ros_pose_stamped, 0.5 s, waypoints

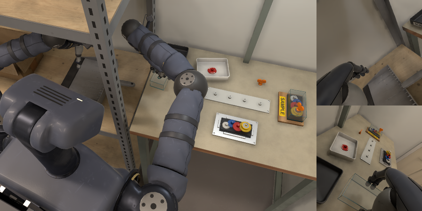R 565 -6 82, 1 0 -100, 6 -100 0, 51, tips 15 12 124, 24 77 125, 6 78 125, -10 40 60, -21 39 54. L 498 301 100, 0 0 -100, -98 -18 0, 96, tips 15 12 123, 21 -106 124, 4 -106 125, -13 -107 122, -28 -104 102. Camera -77 -306 982, 47 24 -85, 44 -90 0
right_pose: {position: {x: 0.5648, y: -0.0055, z: 0.0816}, orientation: {x: 1.000, y: 0.031, z: 0.003, w: 0.001}}
right_gripper: {position: 0.0506}
right_thumb: {thumb_x: 0.0149, thumb_y: 0.0120, thumb_z: 0.1243}
right_index: {index_x: 0.0238, index_y: 0.0774, index_z: 0.1252}
right_middle: {middle_x: 0.0064, middle_y: 0.0778, middle_z: 0.1251}
right_ring: {ring_x: -0.0096, ring_y: 0.0400, ring_z: 0.0599}
right_little: {little_x: -0.0211, little_y: 0.0394, little_z: 0.0542}
left_pose: {position: {x: 0.4981, y: 0.3009, z: 0.0999}, orientation: {x: 0.767, y: -0.642, z: 0.001, w: 0.002}}
left_gripper: {position: 0.0960}
left_thumb: {thumb_x: 0.0151, thumb_y: 0.0120, thumb_z: 0.1231}
left_index: {index_x: 0.0211, index_y: -0.1057, index_z: 0.1242}
left_middle: {middle_x: 0.0040, middle_y: -0.1062, middle_z: 0.1253}
left_ring: {ring_x: -0.0125, ring_y: -0.1069, ring_z: 0.1215}
left_little: {little_x: -0.0281, little_y: -0.1044, little_z: 0.1022}

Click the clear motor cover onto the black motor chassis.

right_pose: {position: {x: 0.5446, y: -0.1182, z: 0.1024}, orientation: {x: 0.949, y: 0.316, z: 0.002, w: -0.001}}
right_gripper: {position: 0.0365}
right_thumb: {thumb_x: 0.0161, thumb_y: 0.0346, thumb_z: 0.1205}
right_index: {index_x: 0.0226, index_y: 0.0649, index_z: 0.1231}
right_middle: {middle_x: 0.0060, middle_y: 0.0662, middle_z: 0.1222}
right_ring: {ring_x: -0.0106, ring_y: 0.0417, ring_z: 0.0565}
right_little: {little_x: -0.0211, little_y: 0.0404, little_z: 0.0522}
left_pose: {position: {x: 0.4975, y: 0.3010, z: 0.0997}, orientation: {x: 0.768, y: -0.641, z: 0.000, w: 0.001}}
